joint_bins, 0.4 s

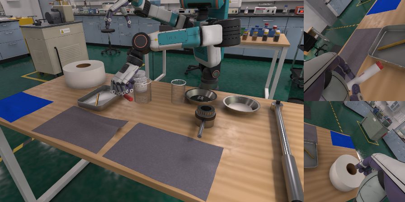R joints 122 17 -75 84 72 -97 64, 618 18 298, 0 0 -100, 100 0 0, 93, tips 15 -10 122, 21 103 119, 4 105 123, -13 105 119, -28 101 98. L joints 120 58 -112 83 73 -60 50, 684 397 72, -4 0 -100, -94 -33 4, 0, tips 18 -33 104, 19 -59 104, 7 -32 72, -8 -29 67, -17 -31 59. Torso joints 203. Camera 785 1100 419, -26 -84 -47, -95 31 -3

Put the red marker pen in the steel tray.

128 127 128 127 128 128 128 255 128 128 128 128 128 128 128 128 128 128 128 128 128 128 128 117 99 139 113 141 141 94 0 128 128 128 128 128 128 128 128 128 128 128 128 128 128 128 128
